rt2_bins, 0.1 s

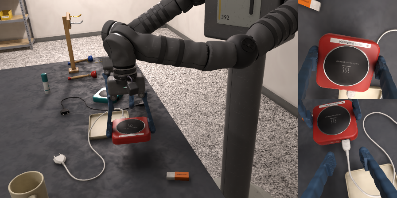R 616 -92 134, 40 50 -77, 78 -62 0, 48. L 673 17 109, 6 7 -100, 79 -62 0, 110. Camera 1120 596 565, -60 -66 -44, -72 69 -6

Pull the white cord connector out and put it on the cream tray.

0 131 131 123 128 128 128 157 128 128 128 128 128 128 53
